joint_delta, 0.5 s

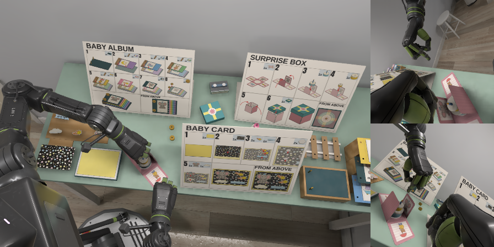R joints 49 37 -87 124 2 -36 60, 365 65 113, 23 45 -86, 52 69 50, 0, tips 21 44 80, 18 45 123, 6 44 75, -10 40 66, -22 38 59. L joints 10 68 -26 134 67 -55 -28, 350 208 115, 24 7 -97, -31 95 -1, 0, tips 24 -48 82, 17 -50 125, 6 -44 75, -10 -41 68, -23 -38 64. Torso joints 456. Base. Camera 328 -180 1147, 20 37 -91, 88 -47 0

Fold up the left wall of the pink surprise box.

R500446510495503440501500t500501500i500502500m500500501r500500500l500500500 L509522540522494477612500t497503498i500503499m500500499r500500499l500500495 B500500500
